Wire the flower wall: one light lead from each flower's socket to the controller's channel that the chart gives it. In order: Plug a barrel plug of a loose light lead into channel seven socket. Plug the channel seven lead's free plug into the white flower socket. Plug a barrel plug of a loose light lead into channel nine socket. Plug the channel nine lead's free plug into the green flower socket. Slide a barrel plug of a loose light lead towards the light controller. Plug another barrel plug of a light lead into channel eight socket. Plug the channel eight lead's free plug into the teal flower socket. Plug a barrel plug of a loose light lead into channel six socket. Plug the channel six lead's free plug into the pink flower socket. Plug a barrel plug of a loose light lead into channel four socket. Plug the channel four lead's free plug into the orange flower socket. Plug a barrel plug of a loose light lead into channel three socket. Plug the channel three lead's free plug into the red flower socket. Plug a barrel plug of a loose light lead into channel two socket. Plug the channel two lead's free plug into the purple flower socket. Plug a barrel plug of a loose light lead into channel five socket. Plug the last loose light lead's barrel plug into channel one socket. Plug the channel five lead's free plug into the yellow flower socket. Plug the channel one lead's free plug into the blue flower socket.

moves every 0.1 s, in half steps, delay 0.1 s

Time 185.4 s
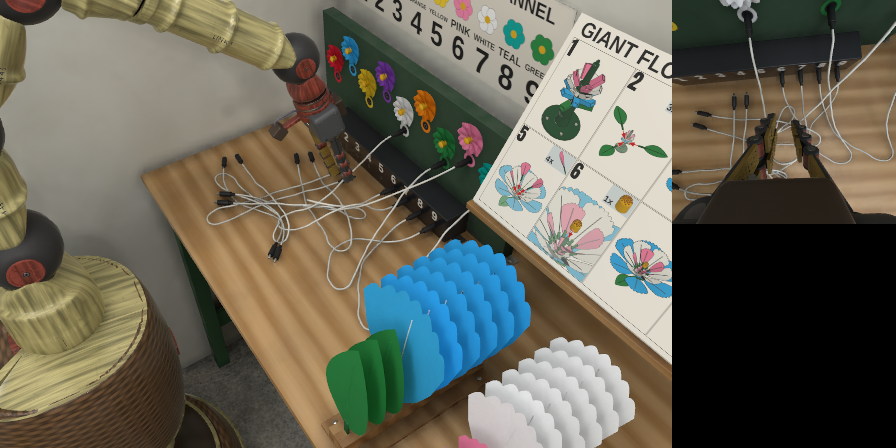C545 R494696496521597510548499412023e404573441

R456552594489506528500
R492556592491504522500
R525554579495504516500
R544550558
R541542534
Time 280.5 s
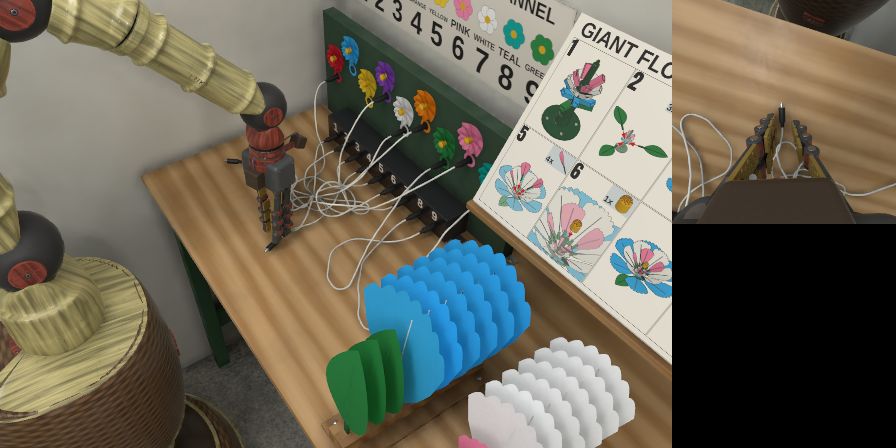C545 R463717473497600496422500563024e399578437

R500524496
R498514498
R496510498
R498508498
R498510498500500502475
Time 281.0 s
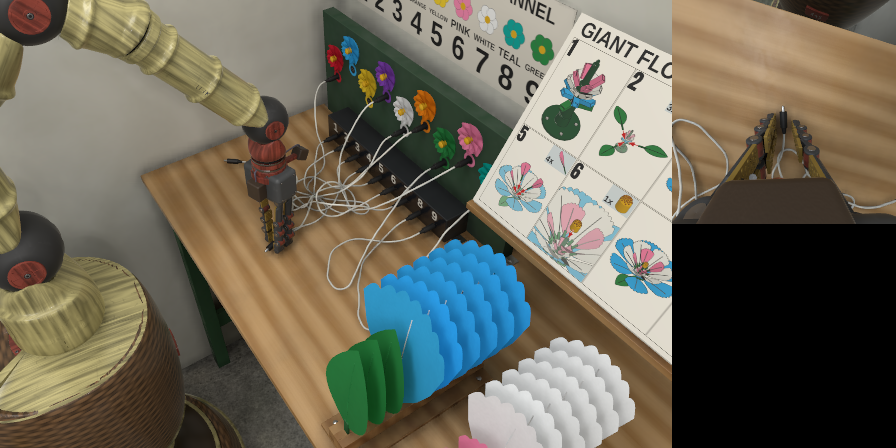C545 R464721473498600496423501564024e401579438

hold
hold
R496508498
hold
hold
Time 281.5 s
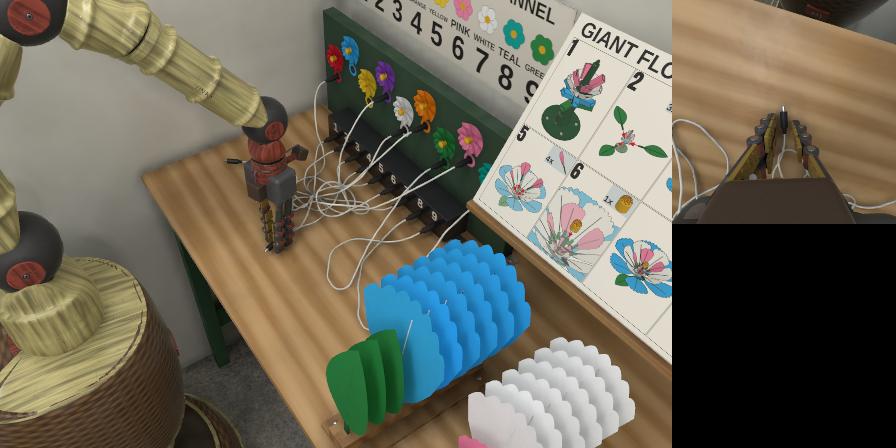C545 R464721473498600496423501564019e401579438

hold
hold
hold
hold
hold
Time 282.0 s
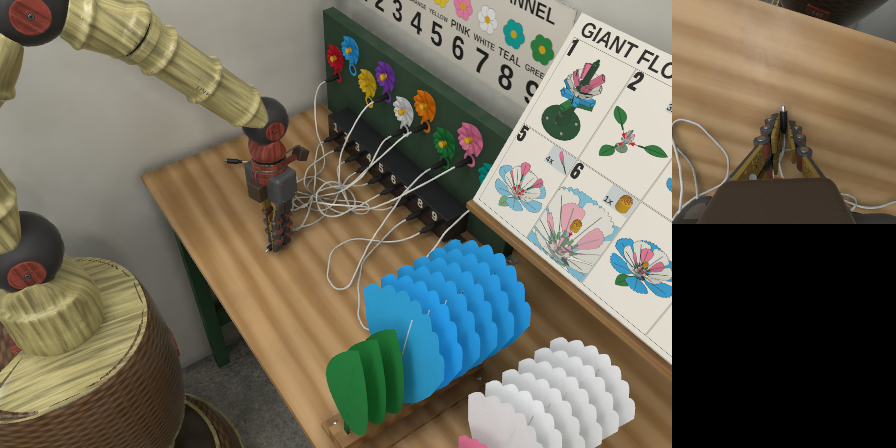C545 R464722473498600496423501564010e401579438

hold
R494482500500496502500
R496458506498490504500
R507434528496462504500
R516430553494430504500
R519444569492410504500
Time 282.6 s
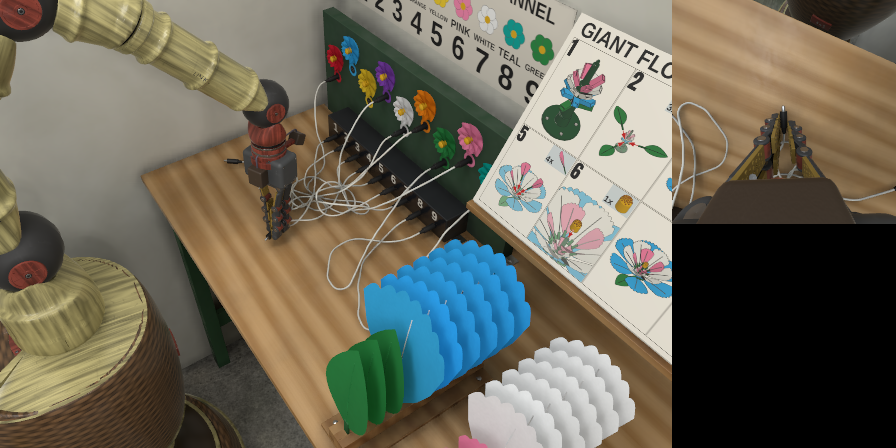C545 R465712478497600493410501543010e399576439

R519462573490404504500
R519472573490402502500
R519474571490402500500
R517474569490404498500
R517476567492404496500
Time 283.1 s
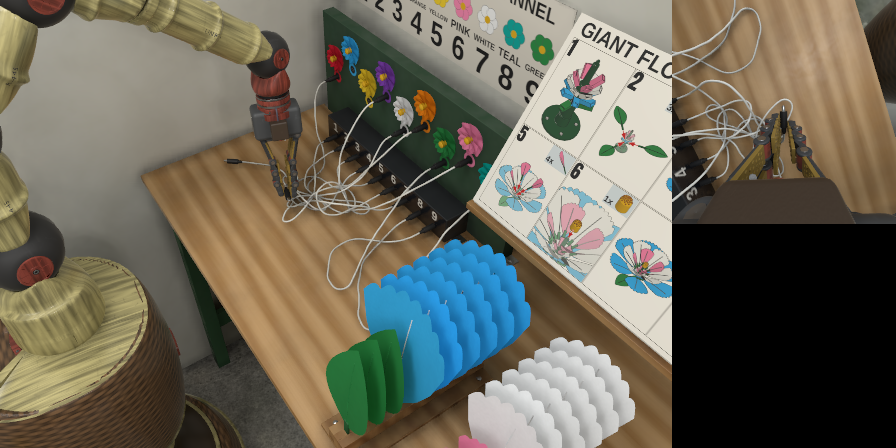C545 R469704497507598483408500461010e400578449

R519476567492402496500
R519476565494402494500
R519476563494402492500
R519476563498402490500
R521474561500402490500
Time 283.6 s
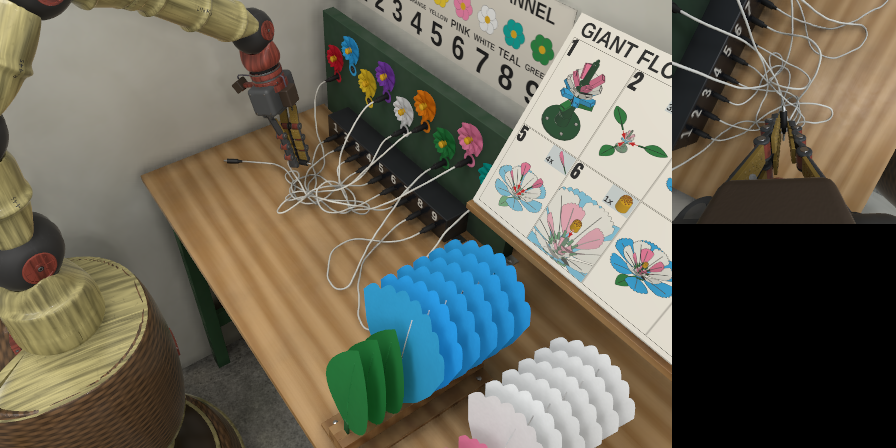C545 R474699514525596491470499405010e398577452

R525476561500404490500
R537476568502404490500
R549480574504408490500
R569484575504428492500
R583490572504450494500
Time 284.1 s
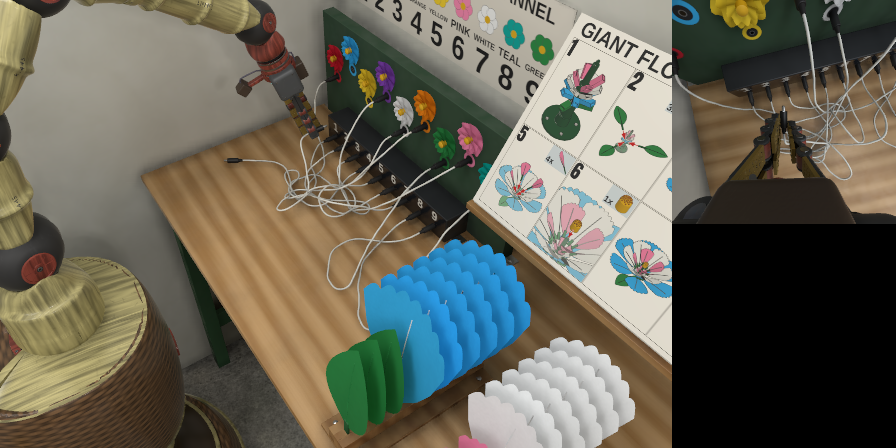C545 R484694532531594515546499411010e401578454

R584496560504474498500
R570500543502490498500
R547498526502498498500
R527496515
R514496505
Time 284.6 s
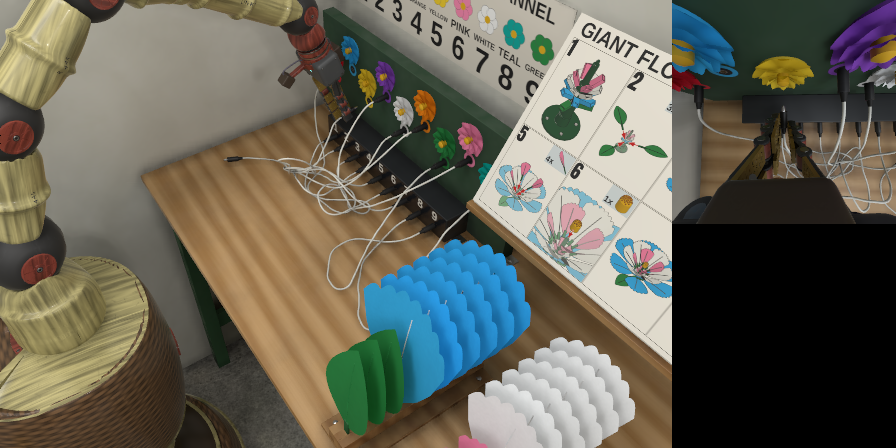C545 R500695544529594520556500417010e412584462

hold
hold
hold
R498496498
hold
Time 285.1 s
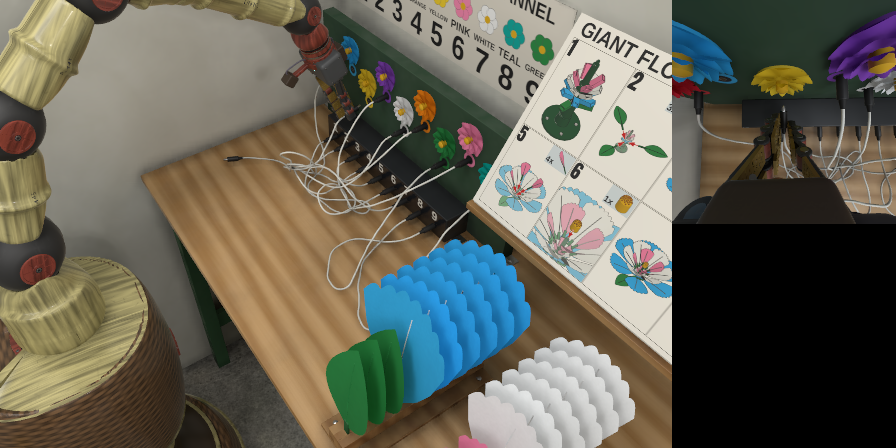C545 R500695544530593520556500417010e412584463

hold
R498496498
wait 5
R510494504500500500506
R522494511500498500500
R524496511
R518498509
R512494507
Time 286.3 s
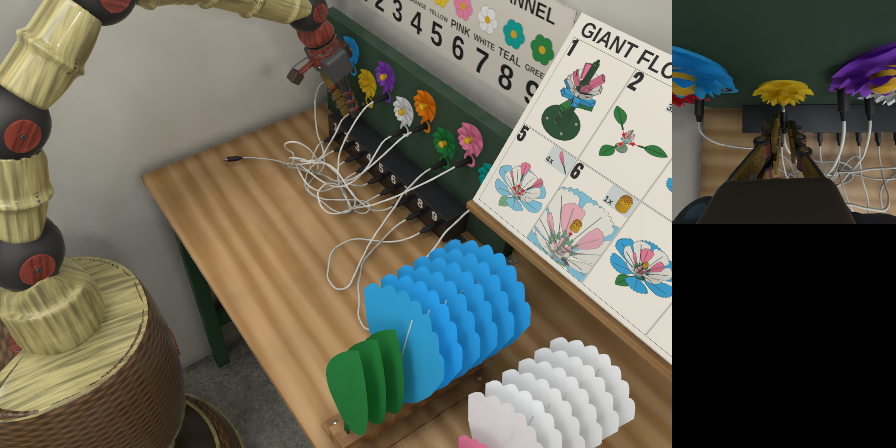C545 R504695546529594520557500418010e415587465

R512492505502500496500
R508492502509500488500
R502492498515500481500
R498490496517500475500
R498486496517500475500
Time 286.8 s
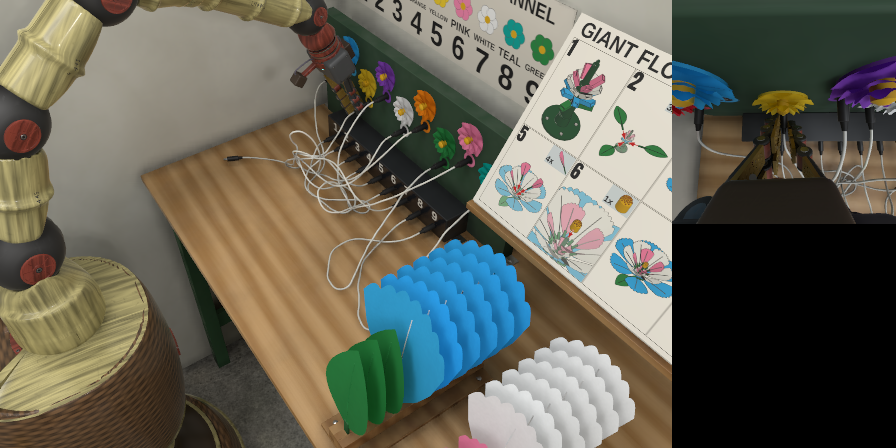C545 R506694547537589526557500418011e412585462

R498490498515502479500
R500492498511500484500
R500494498506500490500
hold
hold
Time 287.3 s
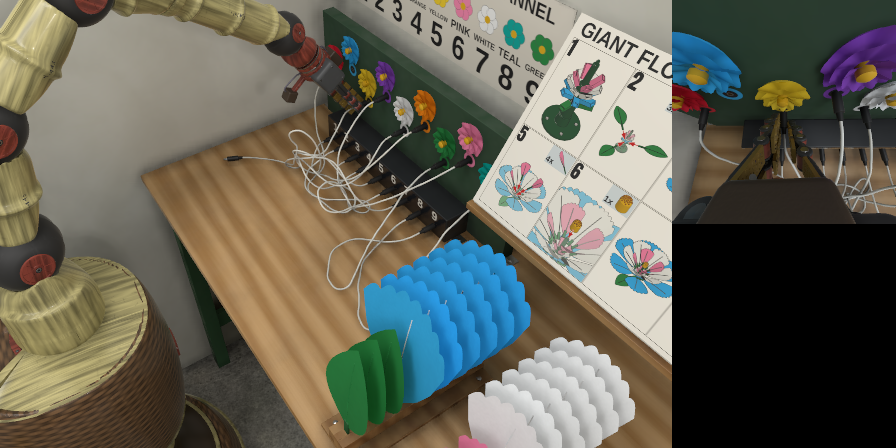C545 R506693547549580534557500418011e408584459

R500494498500500500500
hold
R500496498500500500490
hold
R500496500
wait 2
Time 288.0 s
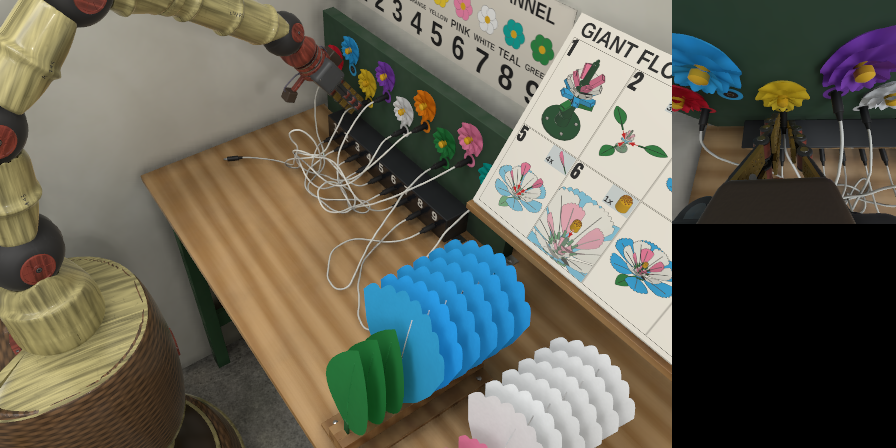C545 R506693547549580533556500417011e408584459

hold
hold
hold
R504498498504502492500
R504502500509502488500
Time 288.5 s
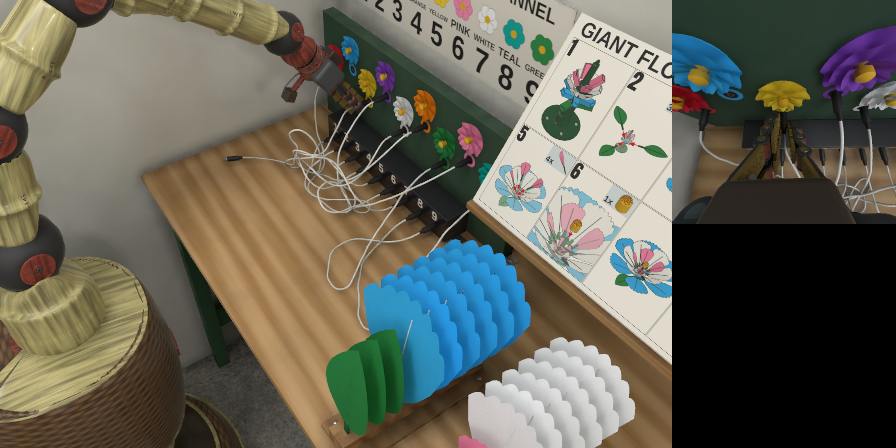C545 R506693547549580533556500417010e408584459

R506502502508502490500
R510498504
R516496509500500500500
R518498509
R516498509
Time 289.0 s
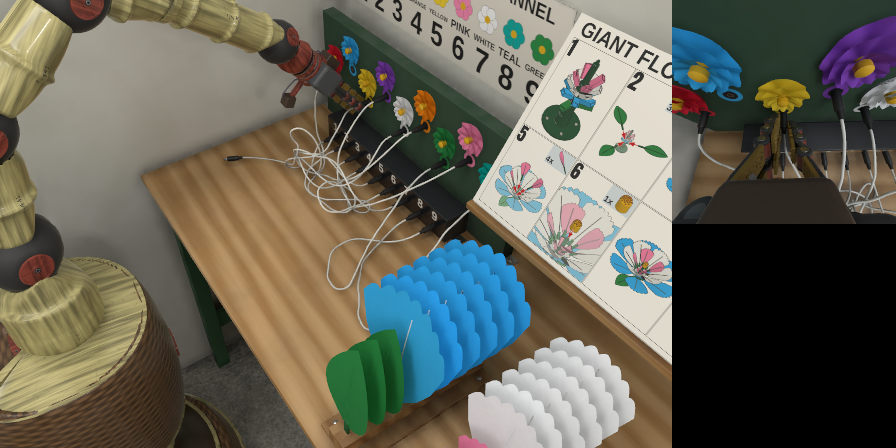C545 R507694548554577535555500416010e408586459

hold
R502496500
R496496494
R494496494
R494496494
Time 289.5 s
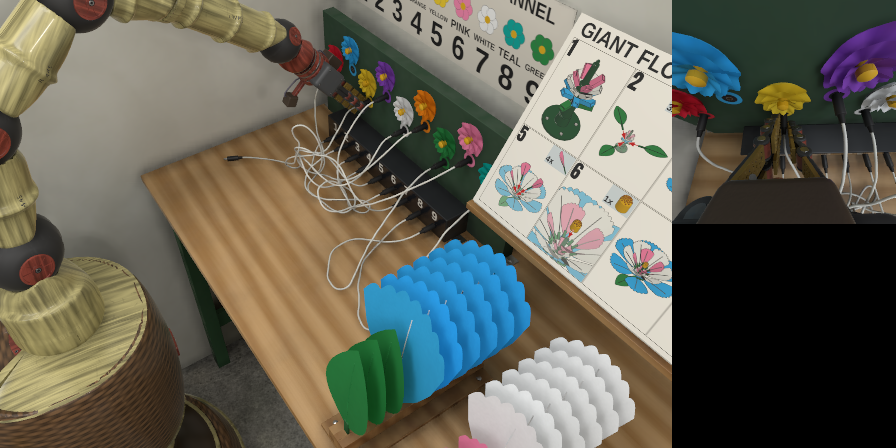C545 R507694548554576536555500417010e407586459

hold
hold
R496494496
hold
hold
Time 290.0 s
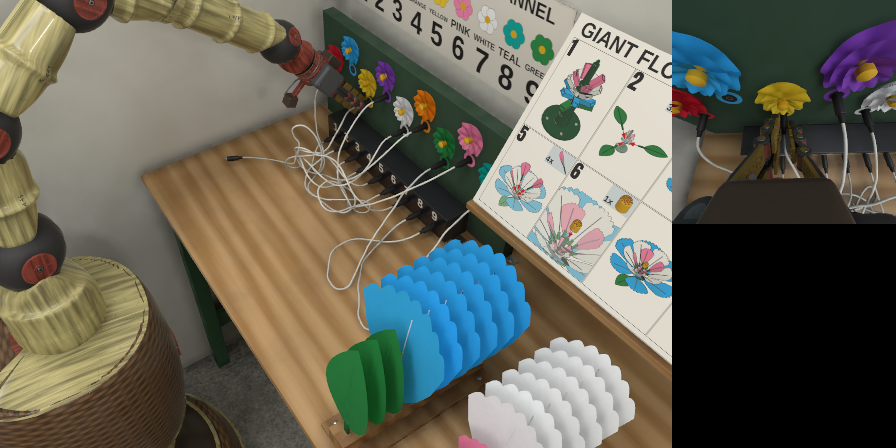C545 R507694548554576536555500417010e407585459

hold
R496494496500500500513
hold
hold
hold
R498498496
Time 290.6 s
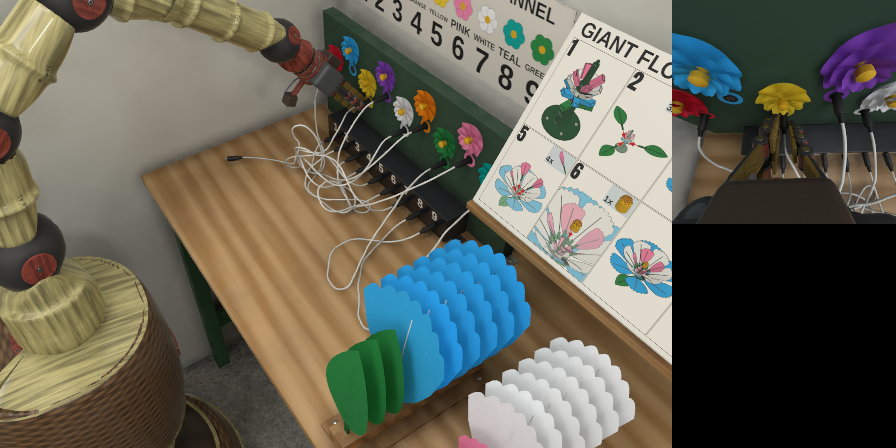C545 R507693548554576536555500417020e407585458

hold
R494494494
R477478483
R451466466
R420464449
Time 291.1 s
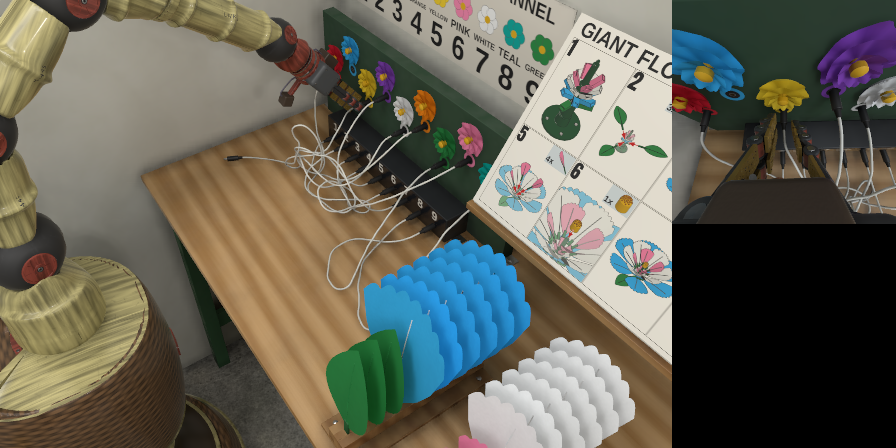C545 R502691545554576536555500417023e403583455

R397476436500494500500
R385490435498484504500
R398502446496476506500
R433508469494474508500
R465510486494476508500
